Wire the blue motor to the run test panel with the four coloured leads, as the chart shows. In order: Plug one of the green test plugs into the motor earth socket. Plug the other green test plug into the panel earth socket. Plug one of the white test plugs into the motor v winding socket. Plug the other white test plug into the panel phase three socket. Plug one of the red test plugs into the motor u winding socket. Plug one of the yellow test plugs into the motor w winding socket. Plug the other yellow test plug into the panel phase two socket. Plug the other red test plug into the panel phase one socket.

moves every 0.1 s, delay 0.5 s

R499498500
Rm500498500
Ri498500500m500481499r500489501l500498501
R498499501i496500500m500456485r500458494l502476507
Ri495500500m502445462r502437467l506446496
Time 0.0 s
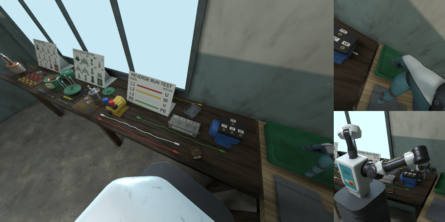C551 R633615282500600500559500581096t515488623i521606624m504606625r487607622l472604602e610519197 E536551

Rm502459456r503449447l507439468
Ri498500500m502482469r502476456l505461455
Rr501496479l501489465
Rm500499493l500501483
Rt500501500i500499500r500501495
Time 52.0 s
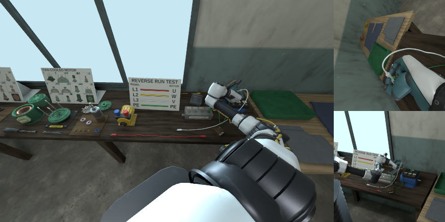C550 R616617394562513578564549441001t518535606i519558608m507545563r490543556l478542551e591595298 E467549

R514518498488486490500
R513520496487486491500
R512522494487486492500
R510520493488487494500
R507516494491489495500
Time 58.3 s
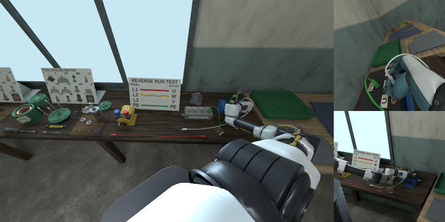C550 R630640394526547584596498471008t518531606i518564608m507543574r490540566l479539560e600586290 E467549

hold
Ri501495500
Rt500502500i500496500
Rt500502500
Rt500498500
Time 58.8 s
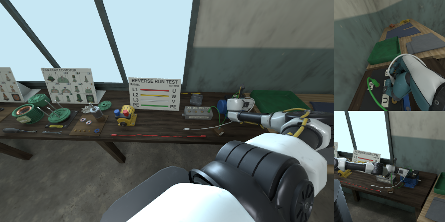C550 R630639395524556579596499471007t518531606i518563608m507543574r490540566l479539560e602573296 E467549

Rt500505497i501494496m500500499r500500498l500500498
Rt500501500i500499500m500500501r500501500l501500500
Rt501505498i501495498m500500499r500500499l500500499
Rt500499501i500501501m499500501r500500501l500500501
Rt500501499i500498499m499500499r500500499l500500499
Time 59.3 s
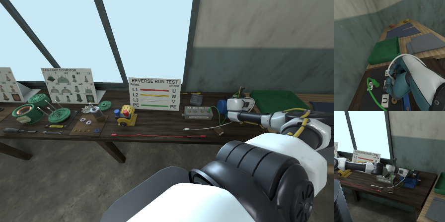C550 R630639395524556579596499471000t518535606i519556608m507543574r490540566l479539560e602573295 E467549

Rt500502499i500498499m500500497r500500497l500500497
R500499498t500501500i500498500
R500504498m500500497r500500497
R499507498500500501500m500500497r500501498l500501498
R500508499i500499500
hold
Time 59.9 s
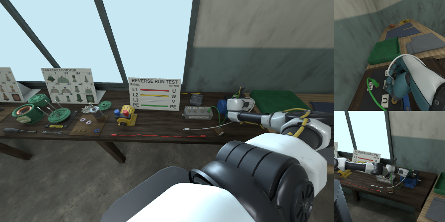C550 R630639395524556579596499471000t518537605i519554607m506543573r490540565l479539559e602573296 E467549

Rt499502500
Rt499504499i500497499m500501499r500501499
Rt499505499m500501498r500501498l500501498
Ri501496499m500500497r500500497
R499504498t500505498m500500497r499501497l501501498
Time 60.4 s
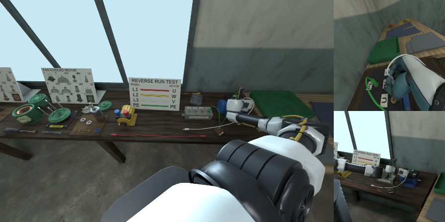C549 R631641395524556580596500471000t519536605i519553607m506543568r490541561l478540555e602581293 E467549

Rm500500497l500501498
Rt499505498
Rt499501499i500501500m500500502r500499501l501499501
Rt498496501i499507502m500500506r500499504l501499503
Rt498493503i498510502m500501508l500499505
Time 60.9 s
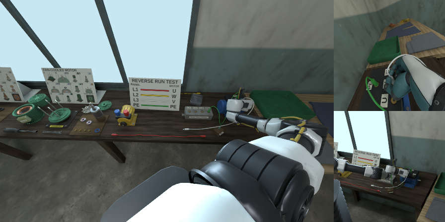C549 R631641395524556580596500472000t519537605i519553606m507544566r490542559l478541553e602581293 E467549

Rt498493503i498511503m500500506r500499507l500499503
Rt499496501i497511504m500499505l500499502
Rt500499499i498508503r500499503l500500502
Ri499501500r500500501
Ri500498499r500500501
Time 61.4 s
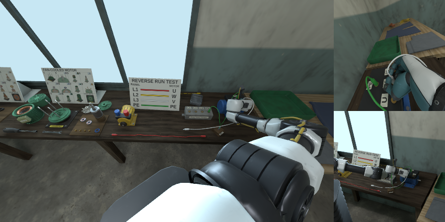C550 R631641395524556580596500472001t518534606i520555605m507544569r490541561l478541555e602581293 E467549

Rl501500501
hold
hold
R500493499l500499501
R500490499
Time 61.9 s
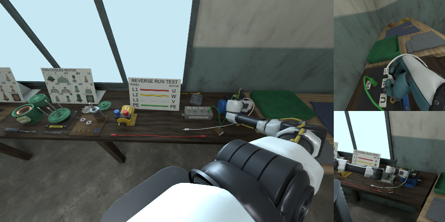C550 R630642394524556579596500471009t517530606i517565608m507543574r490540566l478540558e601582292 E467549

hold
R498495499
hold
hold
hold
hold
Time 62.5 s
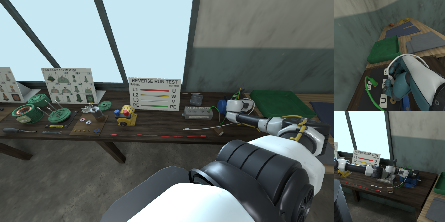C550 R630641394524556580596500471008t518530606i518564608m507543574r490540566l478539559e602578293 E467549

Ri500499500
R499497498
hold
R499496498
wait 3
R498497497
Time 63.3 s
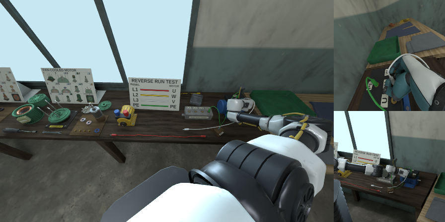C550 R630640395524556579596500471008t517530606i518564608m507543574r490540566l478539559e602577294 E467549

Rt500505500i501495500
R498496497
Ri501495500
Rt500502500i500496500
hold
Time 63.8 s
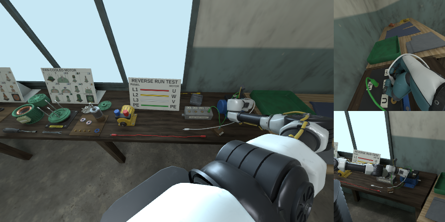C550 R630640394524556579596500471008t517530606i518563608m507543574r490540566l478539559e602576294 E467549

Rt500502500
Rt500502500
Rt500500499i500498499l501500500
Rt500504497i501493497m500500498r500500498l501500498
R500501498t501507496i502491496m500500497r500500497
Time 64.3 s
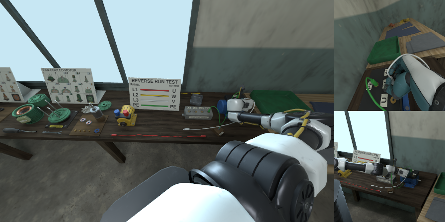C550 R630640394524556580596500471000t518535607i519557608m507543574r490540566l478539559e603574295 E467549

R499505499m500500497l501500497
R499507498m500500497r500500497
R500507498500500500500t499505498i500494497m500500497r500500497l501501498
Rt499504499i500495498m500500497r500500497l500500498
R500507498m500500497r500500497l500500498
Rt499503499i500496498m500500497l500500498
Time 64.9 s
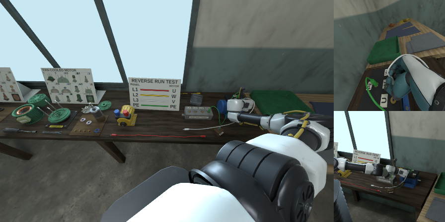C550 R630640394524556580596500471000t518537605i520553607m507543572r490540564l479539557e603575295 E467549

Ri500496499m500500497r500501497l500501498
Rm500500497l500501498
Rt500504500i501496499m500501498r500501498
Rt500505499i501495498m500501498r500501498l500501499
Rt499505499m500501499
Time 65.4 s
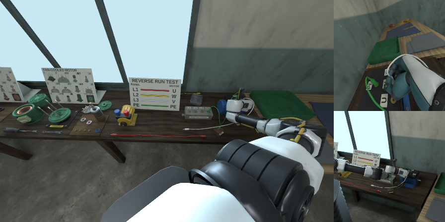C549 R631641395524555580596499472000t519537605i520553607m507543567r490540560l479540554e602582293 E467549

Rt499502500i500499500m500500502r500500502l500500501
Rt499496502i499506501m500500506r500499504l500499503
Rt498493504i498510502m499501508r500499508l501498507
Rt498493503i498511502m500500506r500499506
Ri498511504m500500505
Ri497512505m500500502r500500502l500500502
Ri496512506m500499503
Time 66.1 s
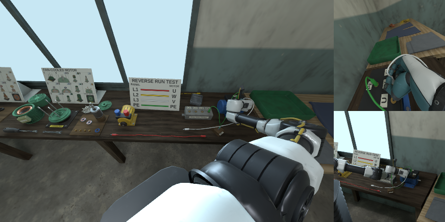C549 R631641395524555580596499472000t519537604i520554606m507544564r490541558l478541552e602582293 E467549

Ri497508504m500499501
Ri500498500
R498496499t500500499i501495498
hold
hold
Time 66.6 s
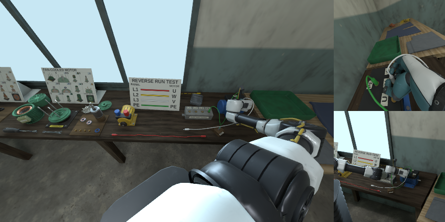C550 R631641395524556580596500472007t517530607i519561605m506544573r490540565l479539559e602582292 E467549

Ri500499500
hold
hold
hold
hold
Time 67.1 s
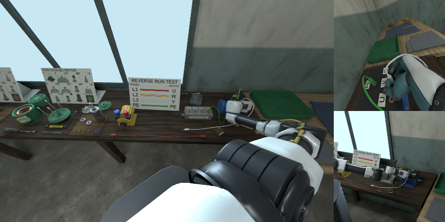C550 R630643394524556580596500471009t517530606i518565608m506543574r490540566l479539559e601583291 E467549

R499494500
R499491500500500501500
R499491500
hold
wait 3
R498496496504500498500
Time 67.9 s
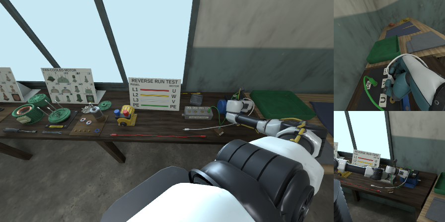C550 R630642394523556580596501471009t517530606i518564608m506543574r490540566l479539559e602579293 E467549

R497495494509500497500
R497493491513500496500
R496491490515500496500
R494490488514500496500
R490489488513500496500i500499500
R483486491510500497500
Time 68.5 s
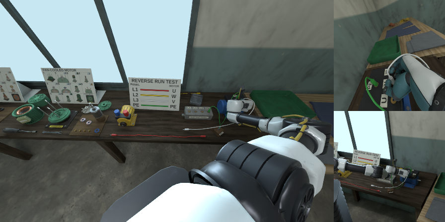C550 R630641394524551582596501471009t517530606i518564608m506543574r490540566l479539559e602580292 E467549

R477484494507501498500
R477479500506503501500
R482478502507505504500
R487477503509509507500
R491478501510512509500
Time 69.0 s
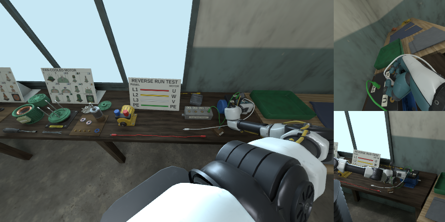C550 R628637390527532591596501471009t517530606i518564608m506543574r490540566l479539559e603581289 E467549

R493480500511514511500
R494482500511513510500
R496489499507509507500
hold
hold
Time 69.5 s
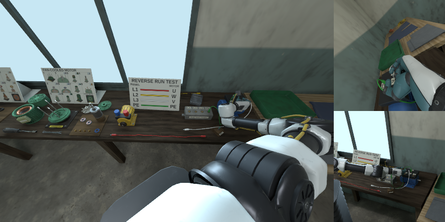C550 R619627390533522592593510464008t517530606i518563608m506543574r490540566l479539559e603577292 E467549

hold
hold
hold
hold
R497494498504505504500
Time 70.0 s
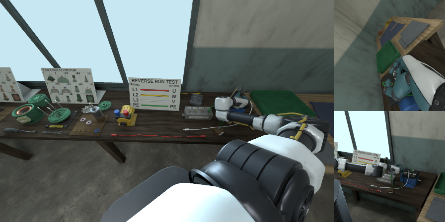C550 R618622390545516588584526453008t517530606i518563608m506543574r490540566l479539559e602578294 E467549

R495490498508510509500
R492488498510513512500
R491488498510514512500
R490490497510514513500
R489493497509514513500
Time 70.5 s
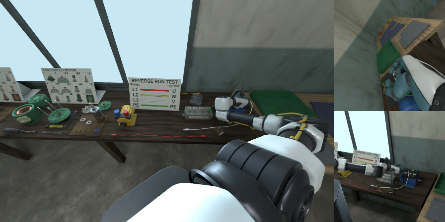C550 R618622390546516587583528452008t517530606i518563608m506543574r490540566l479539559e601579294 E467549

R487494497509513514500
R485497497510512514500
R483498498511512514500
R482501498511511514500
R480502498511510514500
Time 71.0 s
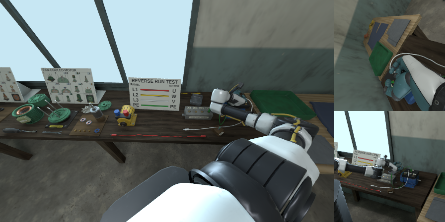C550 R615618389560513579565550442008t517530606i518563608m506543574r490540566l479539559e599583296 E467549

R479503498512510513500
R479505498513510513500
R479508499513510513500
R479509498514509513500
R479510498514509513500
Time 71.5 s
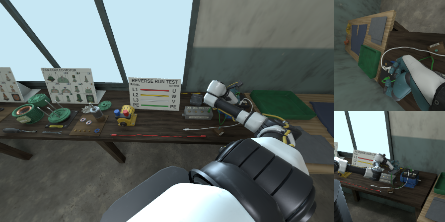C550 R608618387572517567535574443008t517530606i518563608m506543574r490540566l479539559e593591300 E467549

R480511497514509512500
R479513497514510513500
R480514496514510512500
R480515495514510512500
R480516495514509512500
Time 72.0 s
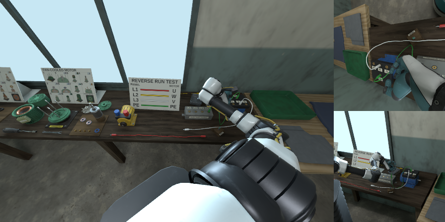C550 R598623386579520559509590458008t517530606i518563608m506543574r490540566l479539559e588596300 E467549

R480517494514509513500
R481518493513510513500
R481519492513510513500
R482519492512510513500
R482518492512510513500
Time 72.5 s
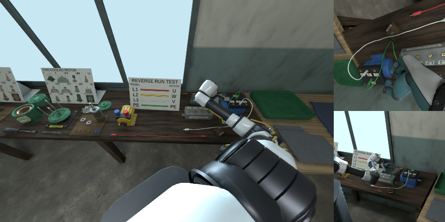C550 R589630384583524550484597481008t517530606i518563608m506543574r490540566l479539559e586601298 E467549

R483518492512511514500
R484517492512511514500
R485516493511512514500
R486515493510512514500
R486515493510512514500
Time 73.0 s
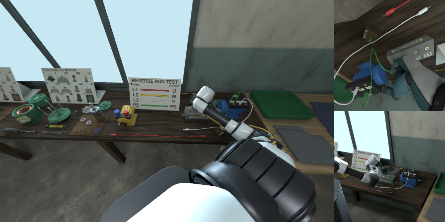C550 R581639381585531542464593504008t517530606i518563608m506543574r490540566l479539559e586604295 E467549

R486514493510511515500
R486514494509511515500
R487513494508512515500
R487513494508512515500
R488512494508512515500
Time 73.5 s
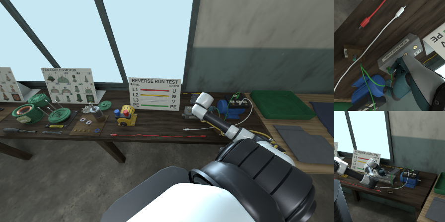C550 R573649377583546532445578532008t517530606i518563608m506543574r490540566l479539559e587606290 E467549

R488511495507512516500
R488510495506513516500
R488509495506512516500
R488510495506512516500
R489509495505512516500
